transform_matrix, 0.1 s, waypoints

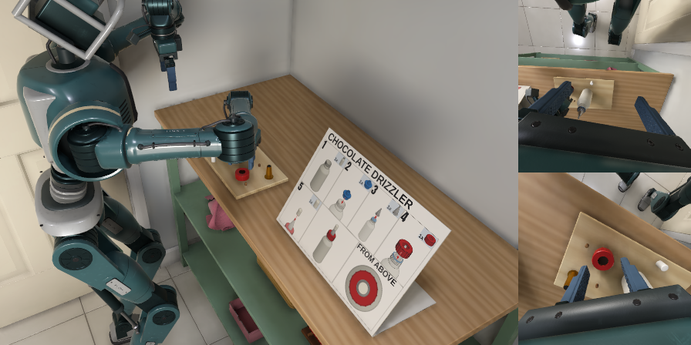R 439 -55 67, 0 0 -100, -77 63 0, 54. L 275 88 310, 0 0 -100, 0 100 0, 110. Base. Camera 103 -1169 965, 26 73 -63, 94 -33 0
right matrix: -0.635 -0.773 -0.004 0.439 -0.773 0.635 -0.004 -0.055 0.006 0.001 -1.000 0.067; gripper: 0.054
left matrix: -1.000 0.000 0.002 0.275 0.000 1.000 0.000 0.088 -0.002 0.000 -1.000 0.310; gripper: 0.110
base: 0.000 0.000 0.000

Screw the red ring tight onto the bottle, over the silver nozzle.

right matrix: -0.644 -0.765 -0.003 0.439 -0.765 0.644 -0.004 -0.055 0.005 0.000 -1.000 0.065
left matrix: -1.000 -0.001 0.001 0.275 -0.001 1.000 0.000 0.088 -0.001 0.000 -1.000 0.310
base: 0.001 0.000 0.000
